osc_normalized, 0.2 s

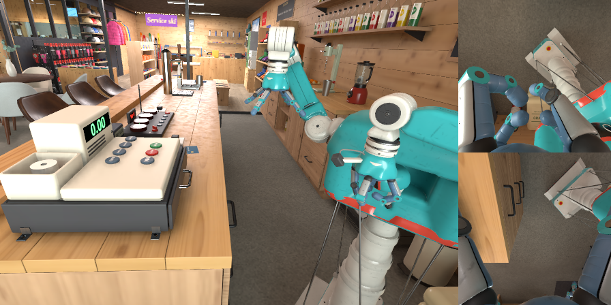R 255 -368 239, 0 0 -100, 0 100 0, 126, tips 0 -103 101, 104 0 101, 0 104 101, -104 0 101. L 353 -43 115, 0 0 -100, 0 -100 0, 6, tips 0 0 123, 19 0 91, 0 -19 91, -19 0 91. Camera 914 17 432, -70 -59 -41, -66 75 5

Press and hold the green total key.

[-0.003, 0.002, -0.116, 0.000, 0.000, 0.000, -1.00, 0.000, 0.000, 0.000, 0.000, 0.000, 0.000, 0.000, 0.000, 0.000, 0.000, 0.000, 0.000, -0.005, 0.002, -0.115, 0.000, 0.000, 0.000, 0.91, 0.000, 0.000, 0.000, 0.000, 0.000, 0.000, 0.000, 0.000, 0.000, 0.000, 0.000, 0.000]
